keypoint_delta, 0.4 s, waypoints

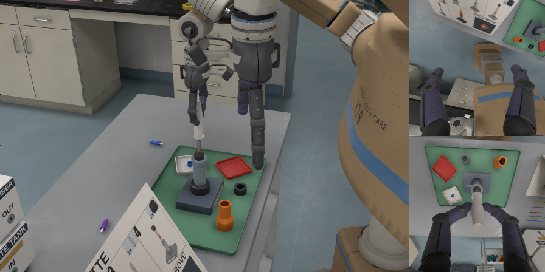R -26 585 1020, 0 100 0, -29 0 -96, 16, tips 0 -16 146, 0 17 146. L 61 367 596, 0 100 0, -7 0 100, 126, tips 0 75 146, 0 -74 147. Base. Camera 848, -1 53 85, 100 2 0

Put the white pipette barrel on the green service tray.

R551502484496501486504501514t500512495i500482492 L500500500
